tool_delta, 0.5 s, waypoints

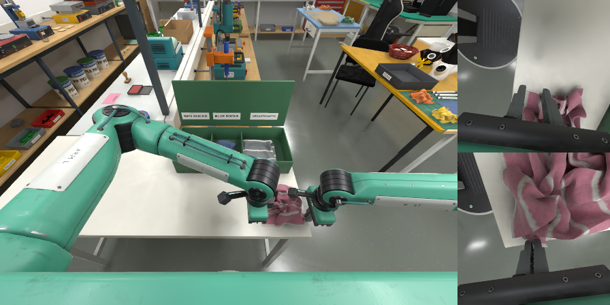R 276 605 231, 0 100 1, 2 -1 100, 2. L 75 548 220, -1 100 1, 1 -1 100, 26. Base. Head 0 49. Camera 634, 0 75 66, 100 0 0

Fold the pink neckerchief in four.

R480496492500501499502 L500499500500500499500 B500501500
